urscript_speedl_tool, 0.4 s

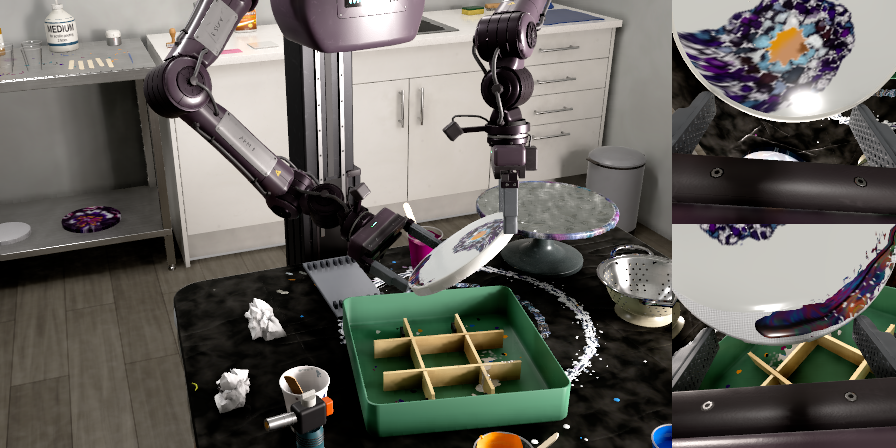R 135 634 1222, 79 33 -52, -60 21 -77, 110. L 266 519 1163, 3 98 -18, 14 18 97, 110. Base. Camera 819, -1 41 91, 100 2 0

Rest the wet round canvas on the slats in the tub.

speedl(in_tool([0.001, 0.000, -0.003, 0.04, -0.03, 0.03]), a=5) # right
rq_move(0) # right
speedl(in_tool([0.000, 0.003, 0.000, -0.05, 0.00, -0.04]), a=5) # left
rq_move(0) # left
set_base([0.000, 0.000, 0.000])
